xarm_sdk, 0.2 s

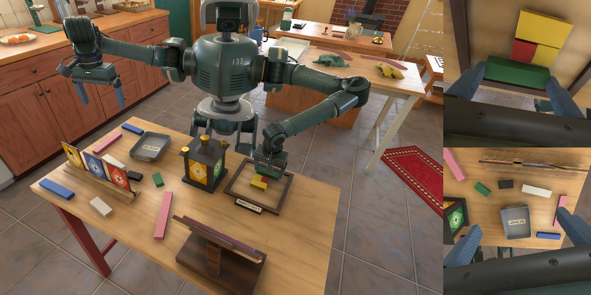R 440 -320 1121, 0 0 -100, 0 -100 0, 110. L 359 233 844, -19 7 -98, -30 -95 -1, 88. Base. Camera 1040 135 1510, -76 -10 -64, -16 99 3
right.set_servo_cartesian([439.9, -320.3, 1120.9, 180.0, 0.0, 0.0])
right.set_gripper_position(850)
left.set_servo_cartesian([358.9, 232.5, 844.3, -179.6, 11.8, -17.6])
left.set_gripper_position(682)
base.move(0.0, 0.0, 0.0)

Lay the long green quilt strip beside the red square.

left.set_servo_cartesian([358.9, 232.5, 838.3, -179.7, 11.8, -17.7])
left.set_gripper_position(605)
